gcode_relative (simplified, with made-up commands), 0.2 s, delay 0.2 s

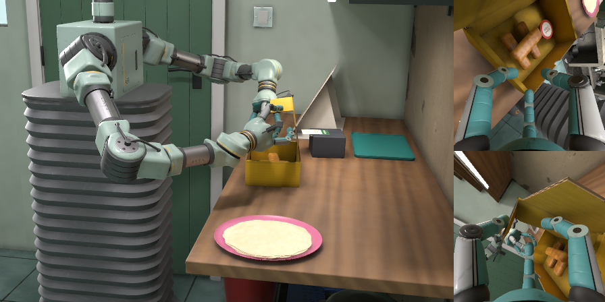R 566 -97 178, 50 86 11, 8 8 -99, 57, tips 0 -45 147, 28 14 145, -28 16 146. L 505 96 99, 1 -65 -76, 0 -76 65, 44, tips 0 31 147, 26 -15 147, -24 -15 146. Base. Camera 639 -1704 558, -13 95 -28, 99 14 2

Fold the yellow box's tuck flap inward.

T1 G91 G1 X0.4 Y-0.1 Z-0.2 A0.0 B0.0 C0.0 S49.8
T1 M100 (thumb) 0.0 -18.4 6.8
T1 M100 (index) 29.1 17.3 11.7
T1 M100 (middle) -27.0 15.1 10.9
T2 G91 G1 X0.3 Y0.0 Z-0.2 A0.0 B0.0 C0.0 S53.7
T2 M100 (middle) -1.1 -0.5 0.5
